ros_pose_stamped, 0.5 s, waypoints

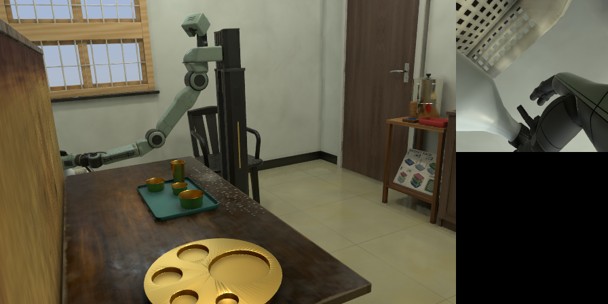R 903 -57 696, 52 -84 16, 85 50 -14, 101, tips 20 -3 149, 31 117 150, 8 116 150, -13 49 80. Base. Camera 482 2033 1185, -26 -93 -25, -96 28 -5
pose: {position: {x: 0.9027, y: -0.0572, z: 0.6958}, orientation: {x: 0.274, y: 0.589, z: -0.419, w: 0.635}}
gripper: {position: 0.1005}
thumb: {thumb_x: 0.0196, thumb_y: -0.0033, thumb_z: 0.1485}
index: {index_x: 0.0306, index_y: 0.1165, index_z: 0.1502}
middle: {middle_x: 0.0078, middle_y: 0.1162, middle_z: 0.1496}
ring: {ring_x: -0.0131, ring_y: 0.0486, ring_z: 0.0798}
base: {forward: 0.0000, left: 0.0000, turn_left: 0.000}

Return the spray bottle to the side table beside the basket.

pose: {position: {x: 0.8897, y: -0.0363, z: 0.7010}, orientation: {x: 0.272, y: 0.589, z: -0.420, w: 0.634}}
gripper: {position: 0.1025}
thumb: {thumb_x: 0.0154, thumb_y: -0.0045, thumb_z: 0.1479}
index: {index_x: 0.0307, index_y: 0.1171, index_z: 0.1501}
middle: {middle_x: 0.0078, middle_y: 0.1161, middle_z: 0.1497}
ring: {ring_x: -0.0132, ring_y: 0.0487, ring_z: 0.0798}
base: {forward: 0.0001, left: 0.0000, turn_left: 0.000}
